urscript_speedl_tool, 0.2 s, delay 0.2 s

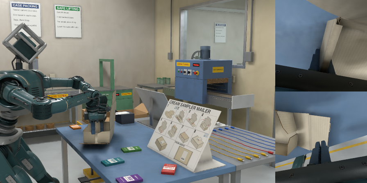R -243 418 1584, -2 98 18, 25 18 -95, 3. L -240 512 1957, 0 100 0, -3 0 -100, 9. Base. Camera 1327, 0 13 99, 100 1 0

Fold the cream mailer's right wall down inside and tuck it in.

speedl(in_tool([-0.003, 0.100, 0.181, 0.38, 0.01, 0.12]), a=5) # right
rq_move(254) # right
speedl(in_tool([0.000, 0.000, 0.000, 0.00, 0.00, 0.00]), a=5) # left
rq_move(241) # left
set_base([0.000, 0.000, 0.00])
